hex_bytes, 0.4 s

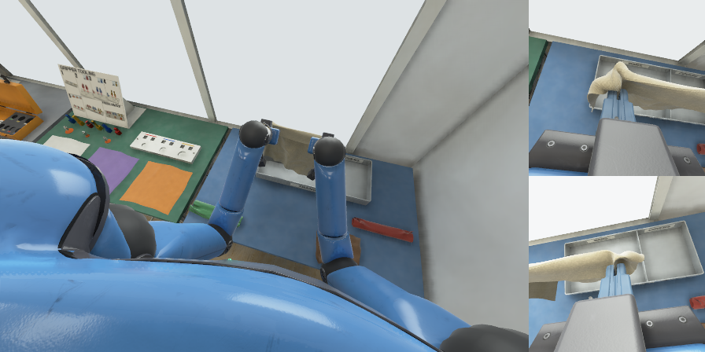R 204 557 457, 20 71 67, 96 0 -29, 3. L 18 555 514, 21 71 68, 96 -1 -29, 3. Base. Camera 932, 0 86 51, 100 0 0

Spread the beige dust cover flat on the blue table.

7FF8067FF800800800FFF800800800800800800FBF7F2758800
